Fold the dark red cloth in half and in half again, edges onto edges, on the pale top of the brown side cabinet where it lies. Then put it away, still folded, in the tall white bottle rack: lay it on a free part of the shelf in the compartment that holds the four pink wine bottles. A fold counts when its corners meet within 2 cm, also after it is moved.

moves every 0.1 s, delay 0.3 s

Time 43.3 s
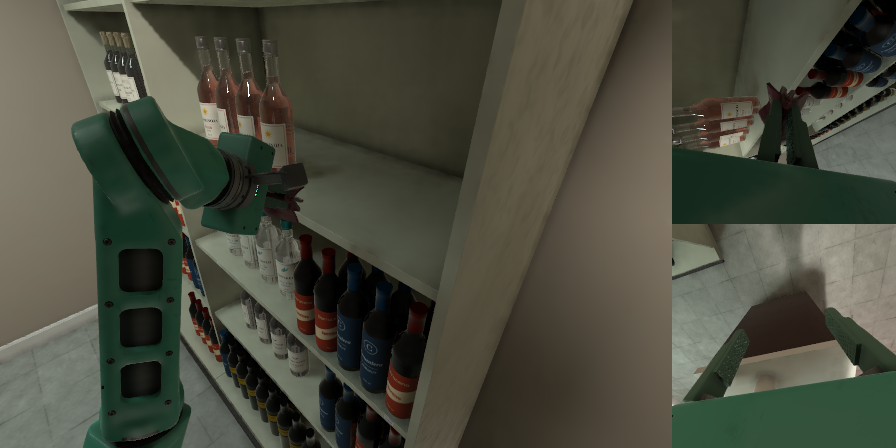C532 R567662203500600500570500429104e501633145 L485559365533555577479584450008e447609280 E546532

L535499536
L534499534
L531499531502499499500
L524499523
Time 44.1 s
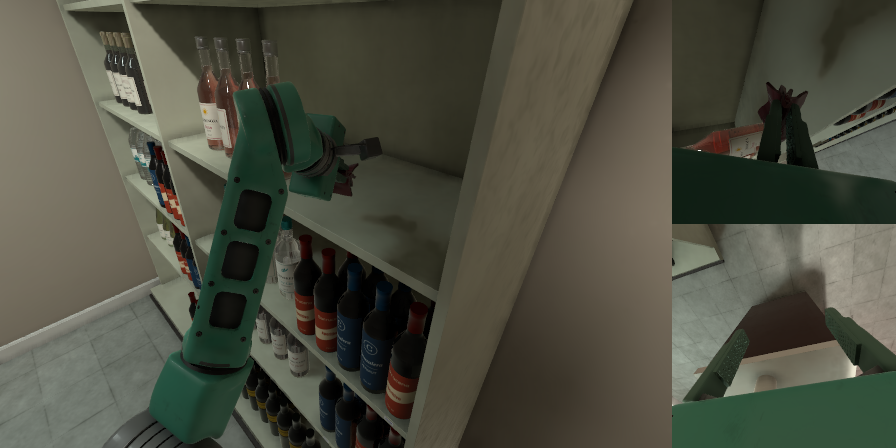C532 R567662204500600500570500429104e501633145 L507559388532554578479584450008e457599290 E546532

hold
L500499500
hold
hold
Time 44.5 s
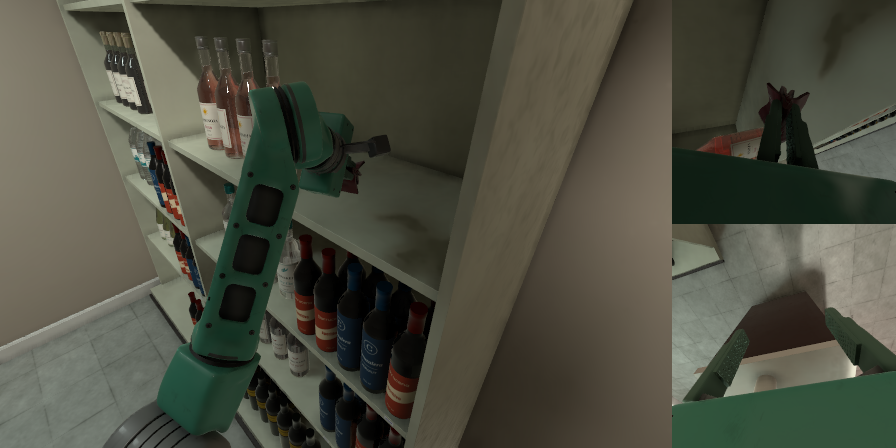C532 R567662203500600500570500429104e501633145 L509559390533554578480584450008e458599290 E546532

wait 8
L505502508
L511504517
L517507527
L520509533
L522511537
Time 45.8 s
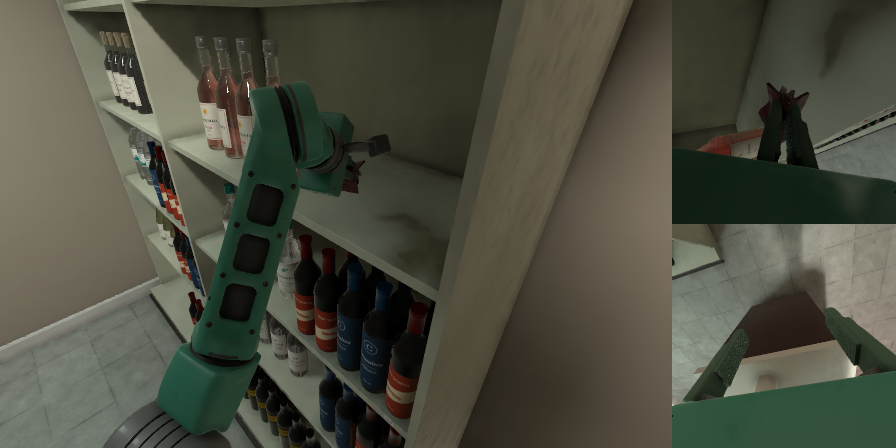C532 R567662203500600500570500429104e501633145 L510559392532554578479584450008e459597291 E546532

L522510538
L522510539
L521511536
L514515523
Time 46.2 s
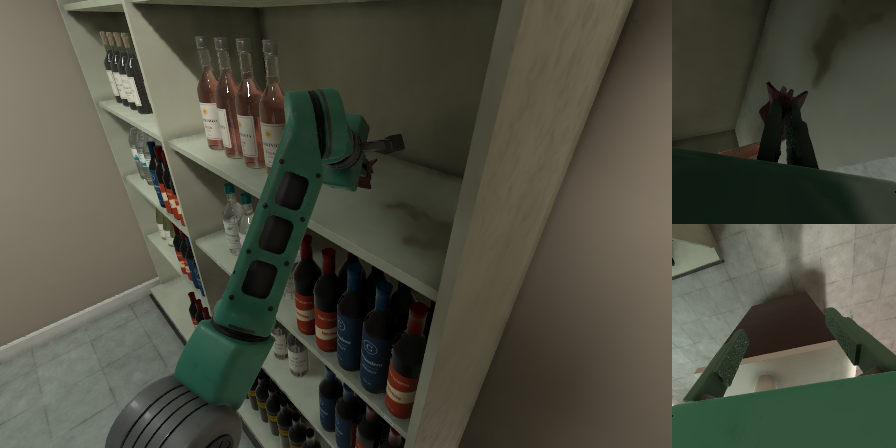C532 R567662203500600500570500429104e501633145 L518563405532554578479584450008e462591296 E546532

L506519508
L498520492500500500500
L493515482499500501500
L491511477498500501500
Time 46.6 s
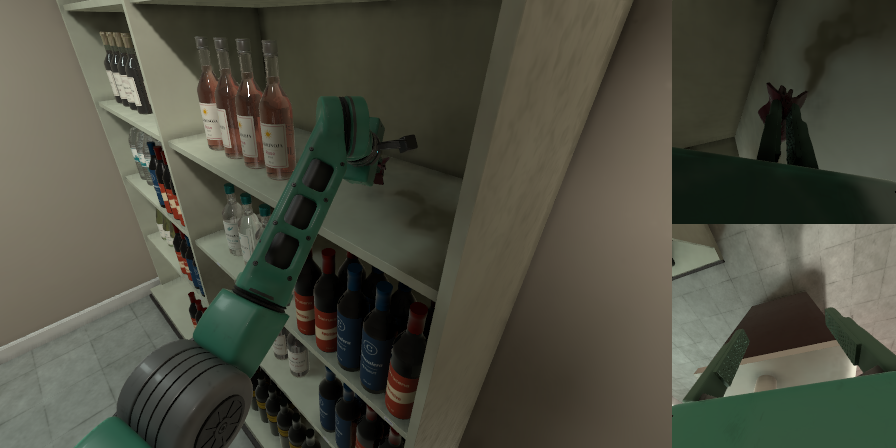C532 R567662204500600500570500429104e501633145 L525568416532554578479584450008e463587299 E546532

L490511477497500501500
L490511477
L490510477497500501500
L491511480495500502500
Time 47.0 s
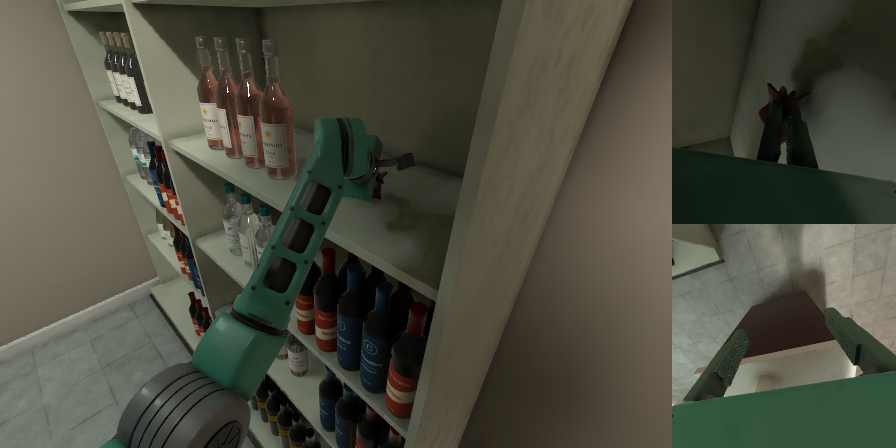C532 R567662203500600500570500429104e501633145 L522574410532556577479583449008e462595295 E546532

L493509484491500504500
L494510488487500506500
L495508489484500507500
L496509491483500507500
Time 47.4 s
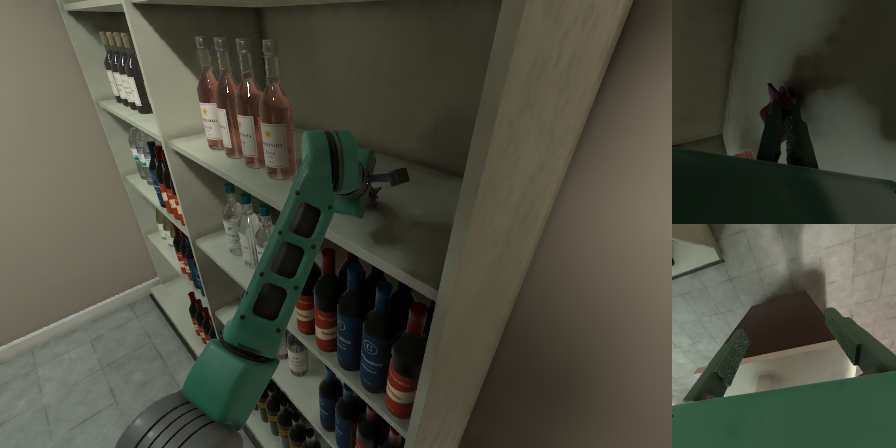C532 R567662203500600500570500429104e501633145 L518579401531560573477580444008e460599292 E546532

L498508494483500507500
L499507496483500507500
L499505497484500507500
L499504498487500506500
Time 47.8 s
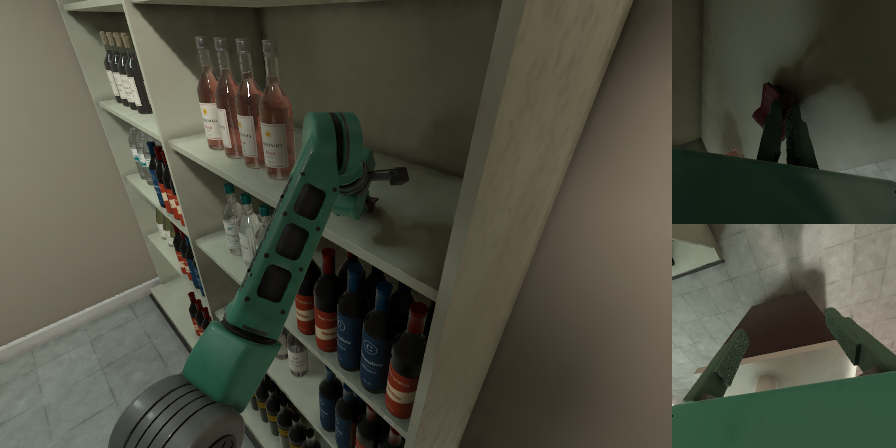C532 R567662203500600500570500429104e501633145 L517582397525577559470564429008e462589296 E546532

L499504498490500504500
hold
hold
hold
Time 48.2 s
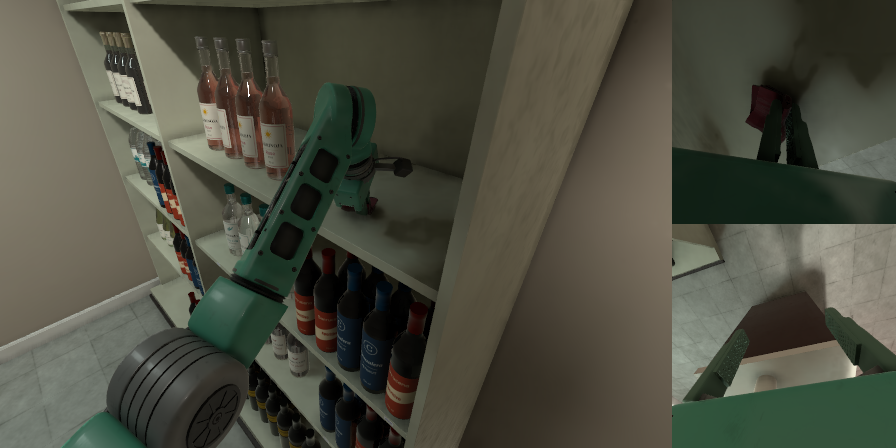C532 R567662204500600500570500429104e501633145 L516583396518588545466548419008e463578299 E546532

hold
hold
L500501500499500501509
L500501500499500501510
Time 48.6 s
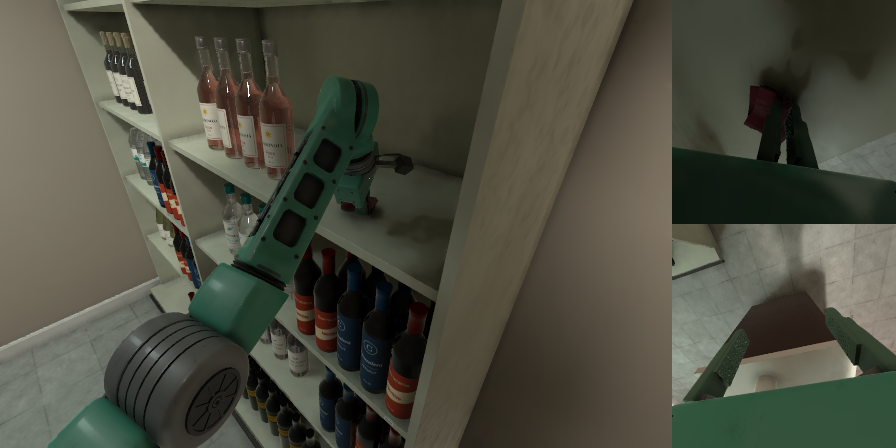C532 R567662204500600500570500429104e501633145 L516584396517590541466544417008e464575300 E546532

L499501498499500500507
L498502496500500500515
L498501495
L498500495500500500515
L498500495
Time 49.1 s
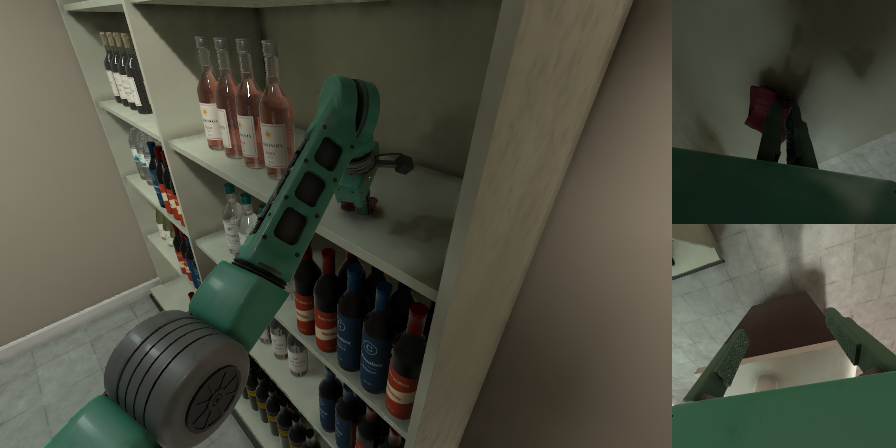C532 R567662204500600500570500429104e501633145 L516584395517590540465544417014e463576300 E546532

L498501495499500500524
L498500494497500501500
L498501494495500502522
L497503493491500504500
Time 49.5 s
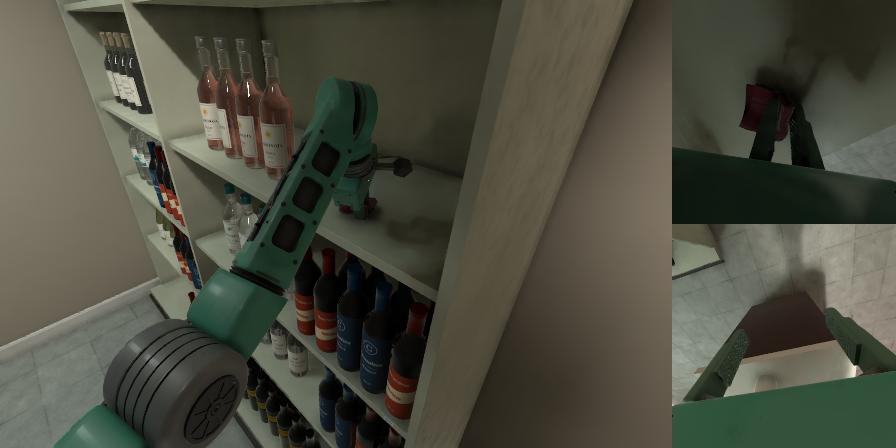C532 R567662203500600500570500429104e501633145 L515584393517590540465544417023e463577299 E546532

L497505492489500505500
L497506492489500505500
L497504493491500503500
L498502495495500502500
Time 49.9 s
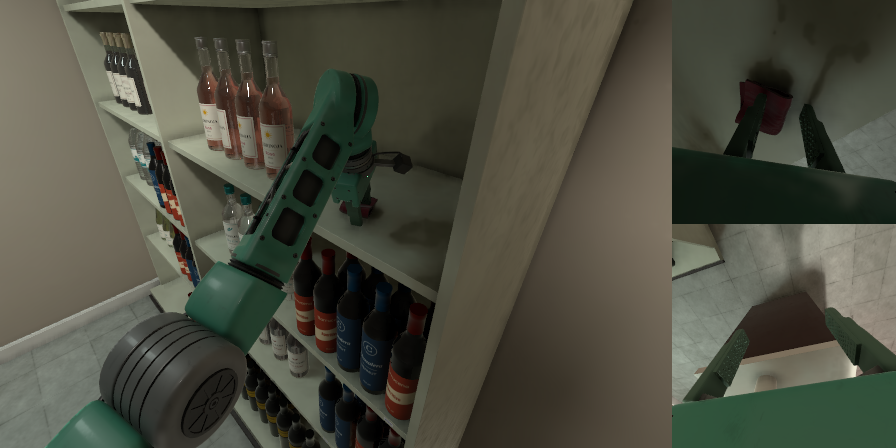C532 R567662204500600500570500429104e501634145 L514583391514593533464536414046e464570300 E546532

L499500497
L500493499503500499500
L499484499506500497500
L497475497510500496500
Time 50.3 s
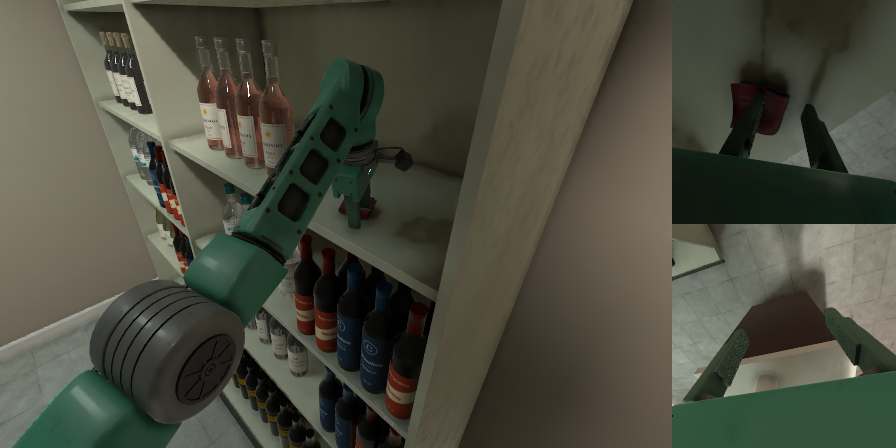C532 R567662204500600500570500429104e501633145 L513583389510596524463526411048e464564301 E546532

L493471493512500495500
L482474483511500495500
L471480474508500496500
L465485468507500497500e480525477
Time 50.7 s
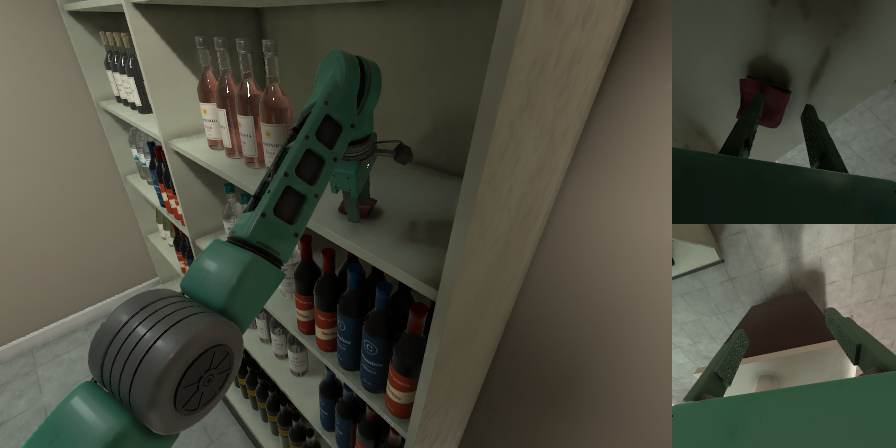C532 R567662204500600500570500429104e501633145 L513576388514593534464536414048e463570298 E546532

L464486467506500498500e479521474
Re500500500 L464488467506500498500e480520476
L466488469505500498500
L474491476504500498500
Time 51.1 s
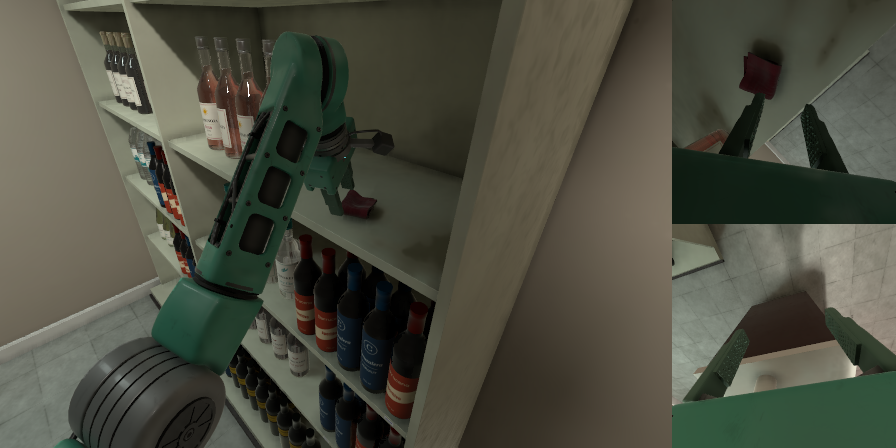C532 R567662204500600500570500429104e501633145 L502568378519587545466549420048e456581290 E546532

L483494484503500499500
L491498492
L496499497
L498499499
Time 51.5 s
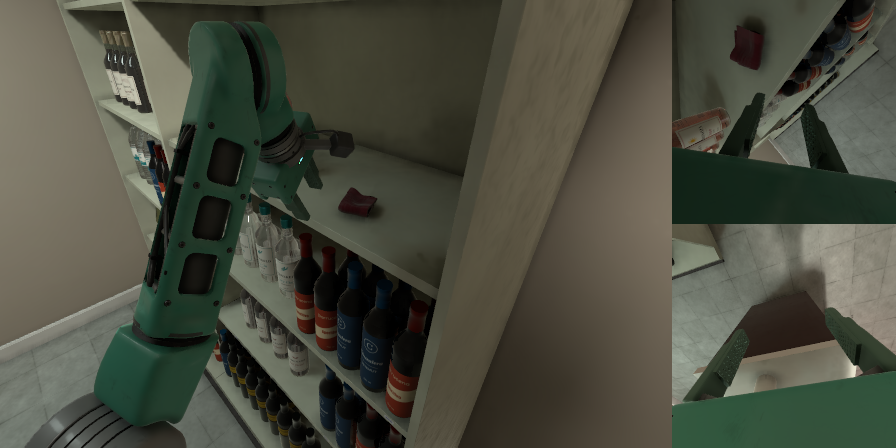C532 R567661203500600500570500429104e501632145 L490563367522583551468556424048e450586283 E546532

hold
hold
hold
hold
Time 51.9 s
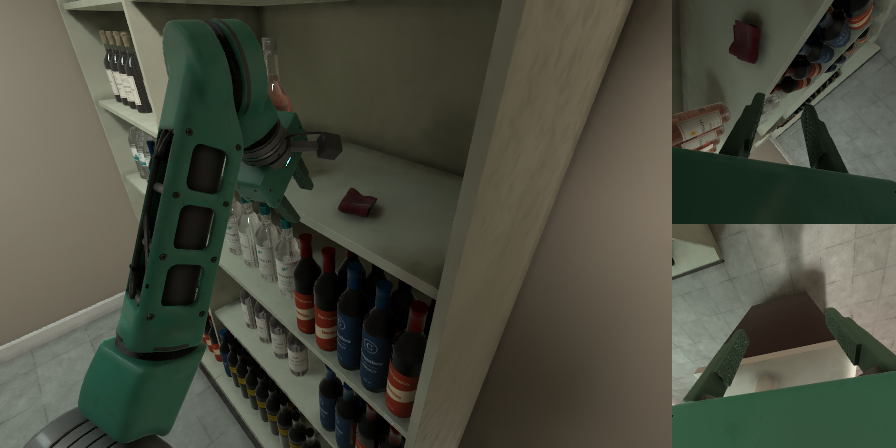C532 R567661203500600500570500429104e501632145 L488562365522582552468557424048e449586282 E546532

L506501507500500500497
L513502514500500500494
L523503524
L530503532501500499500
L535503537
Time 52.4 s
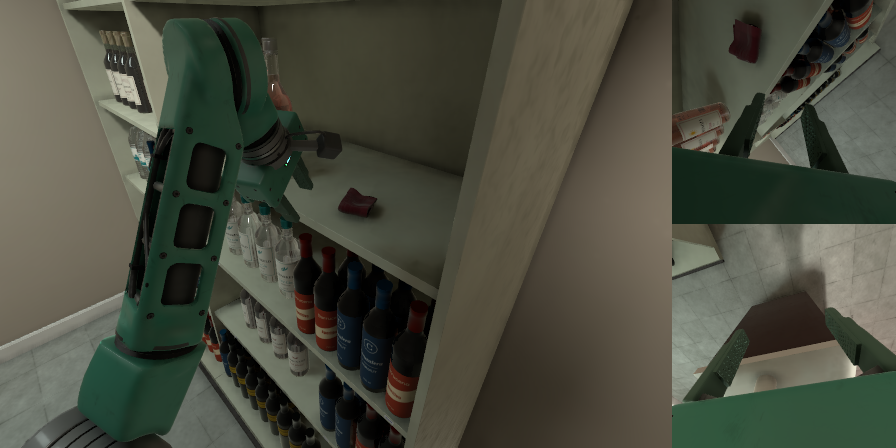C532 R567661203500600500570500429104e501632145 L490563367522583552468556424048e450586284 E546532

L537503539502500499489
L537503540
L537505541502500499493
L533505543
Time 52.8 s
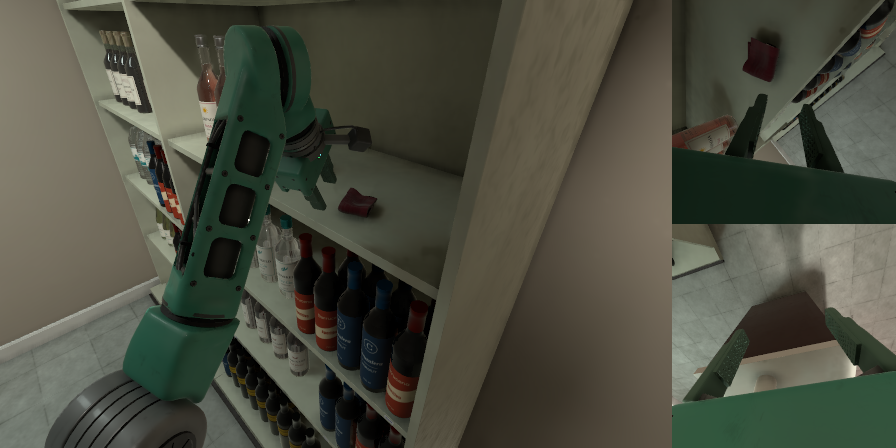C532 R567661203500600500570500429104e501633145 L501564380522583552468556424040e457581292 E546532

L530507545
L525507544
L520507541
L514505532
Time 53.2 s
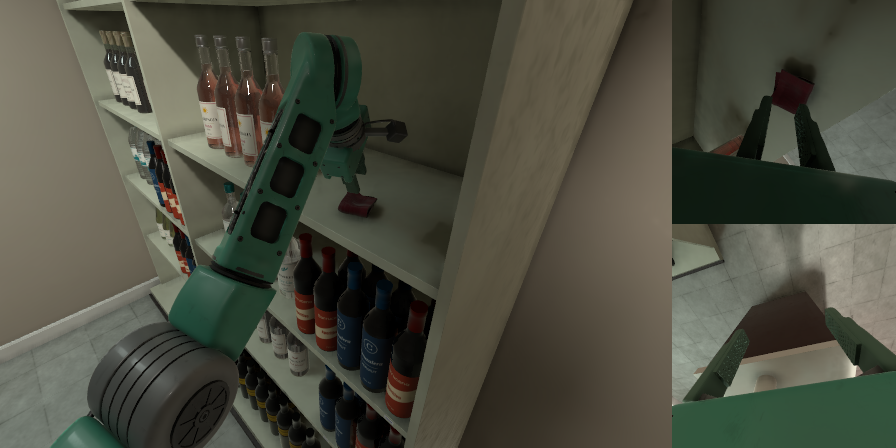C532 R567661203500600500570500429104e501633145 L515566396522582553468557424030e463570300 E546532

L509503523
L505502513
L502501507
L501501503
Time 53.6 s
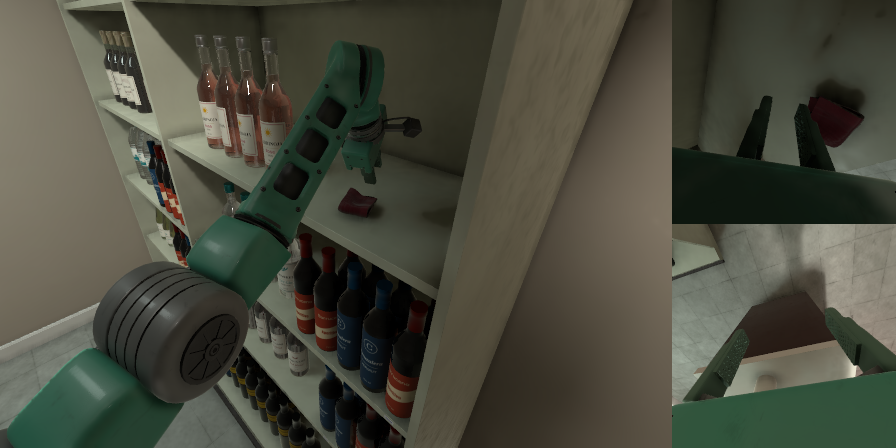C532 R567661204500600500570500429104e501633145 L523569411522582553468557424030e465556303 E546532

L501500502
hold
L500499501
hold
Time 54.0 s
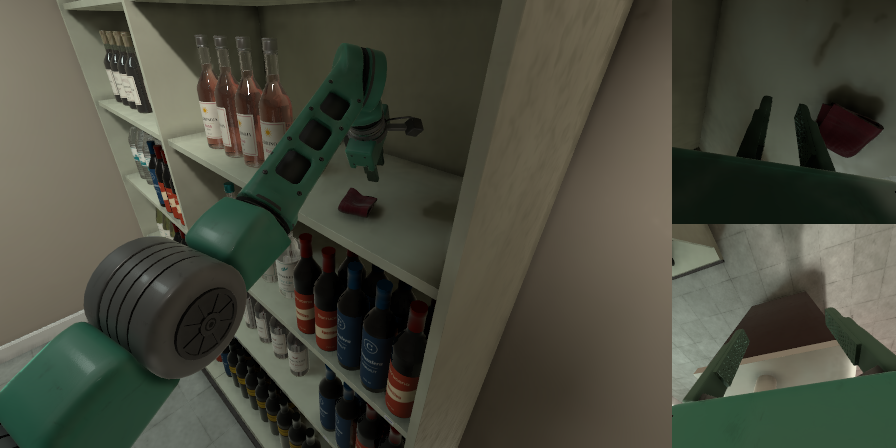C532 R567661203500600500570500429104e501632145 L524570413523582553469558425030e465554304 E546532

hold
hold
L497499492500500500503
L492497482500500500510
L487496469
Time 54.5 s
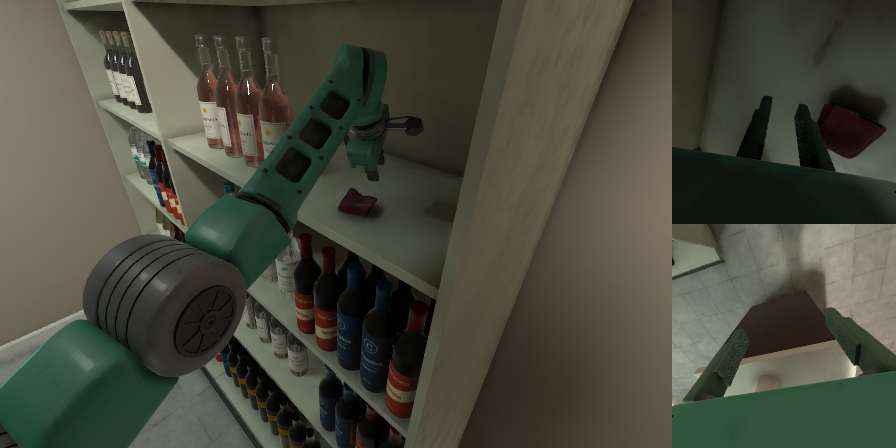C532 R567661203500600500570500429104e501632145 L524569414523581553469558425030e465553304 E546532

L482494459500500500518
L478494453
L474494452500500501526
L470494455499500501500
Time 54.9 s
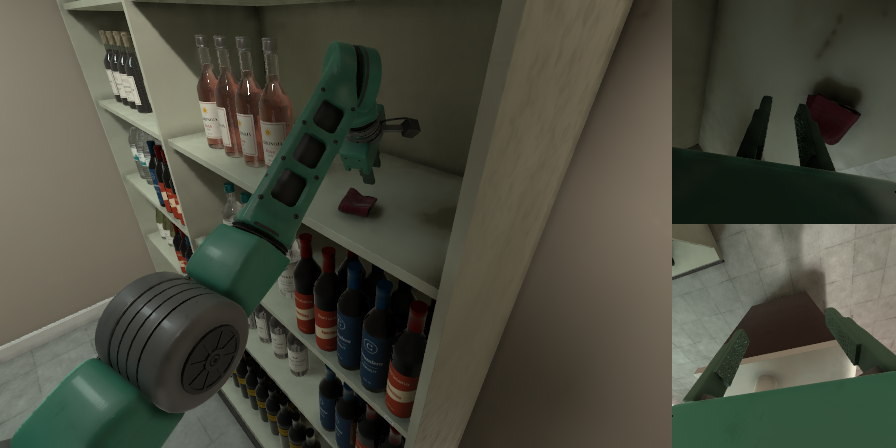C532 R567661204500600500570500429104e501632145 L519568403523581554469559425032e464568301 E546532

L466494457499500500520
L464495459
L463495458499500501512
L463495459
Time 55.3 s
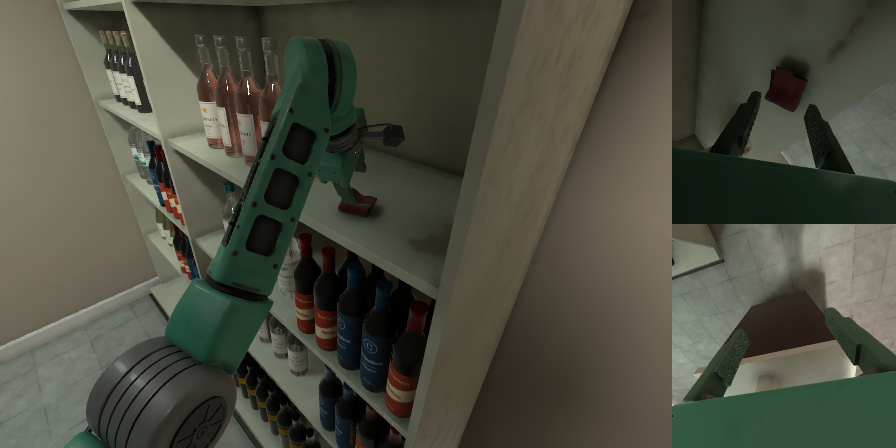C532 R567661203500600500570500429104e501632145 L508565385523581554469559425066e459582294 E546532

L463495460499500501514
L464495461
L467495464499500500507
L476497474
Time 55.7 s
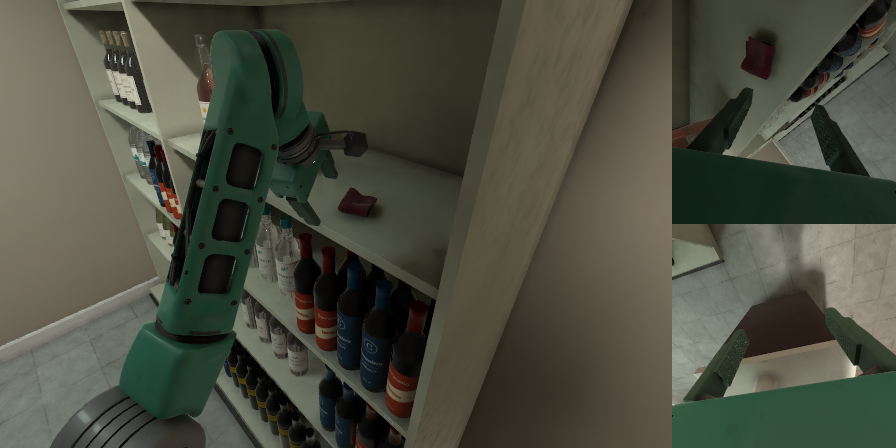C532 R567661203500600500570500429104e501632145 L493563369523581554469559425082e452588285 E546532

L484498483
L492499491
L495500495
hold
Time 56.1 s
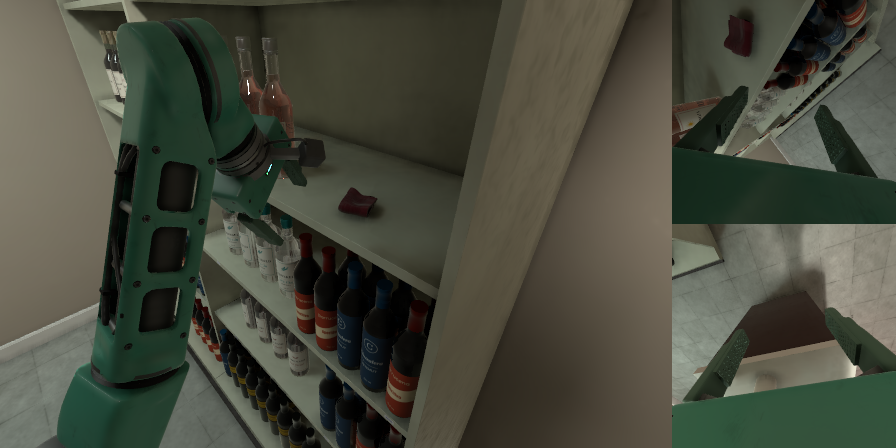C532 R567661203500600500570500429104e501632145 L483562357523581554469559425089e446590277 E546532

hold
hold
L500499500
hold
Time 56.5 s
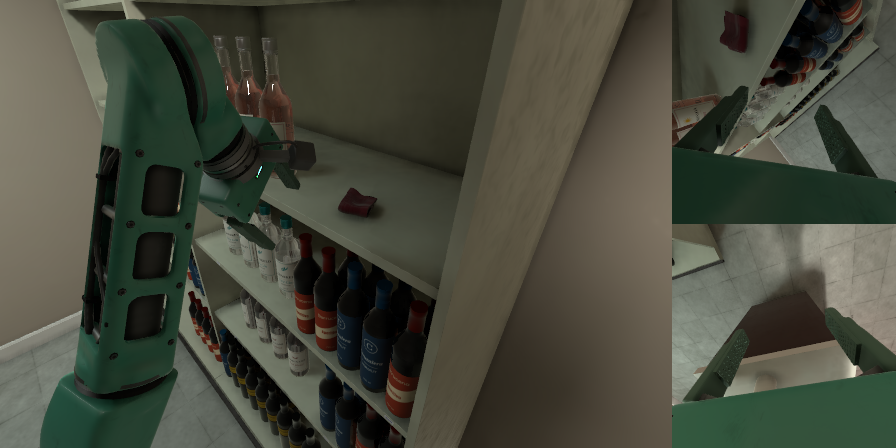C532 R567661203500600500570500429104e501632145 L482562356523581553469558425089e445590276 E546532

hold
hold
hold
hold
hold
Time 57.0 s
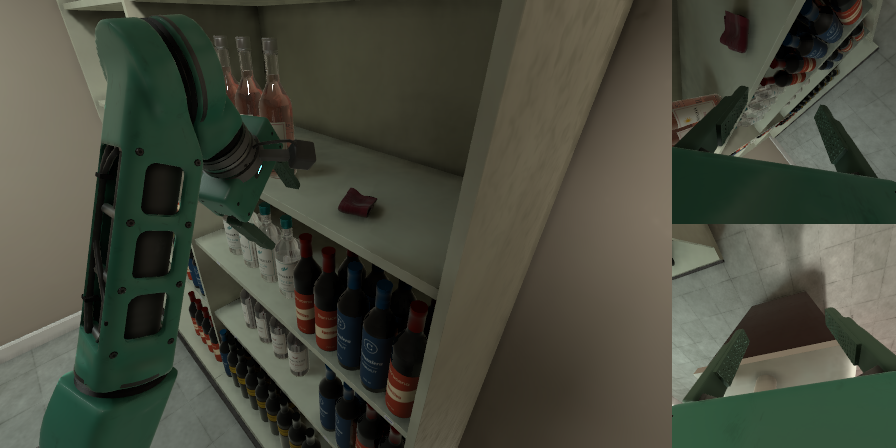C532 R567661203500600500570500429104e501632145 L482562356523581553469558425089e445590276 E546532

hold
hold
hold
hold
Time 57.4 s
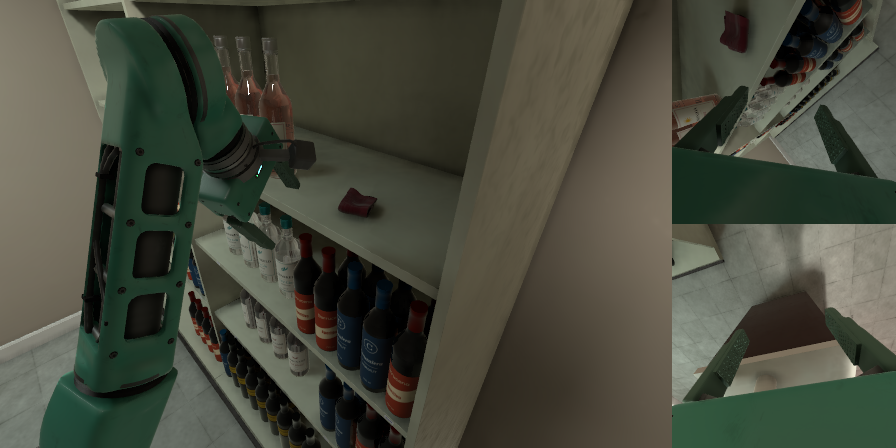C532 R567661203500600500570500429104e501632145 L482562356523581553469558425089e445590276 E546532

hold
hold
hold
hold
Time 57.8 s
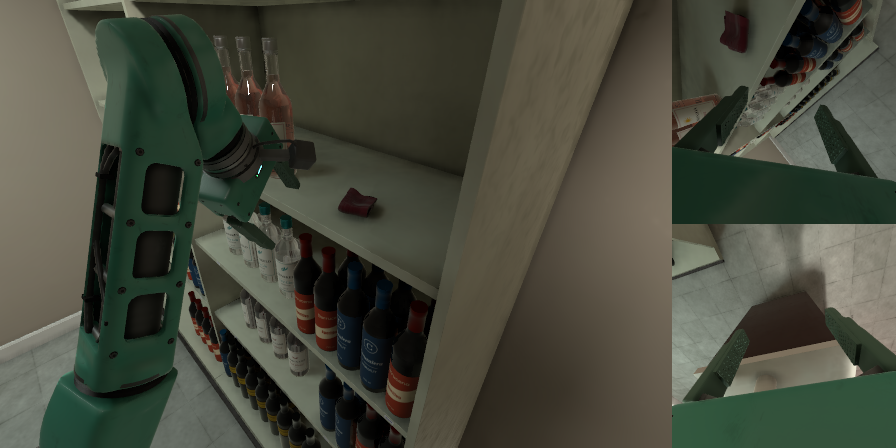C532 R567661203500600500570500429104e501632145 L482562356523581553469558425089e445590276 E546532

done
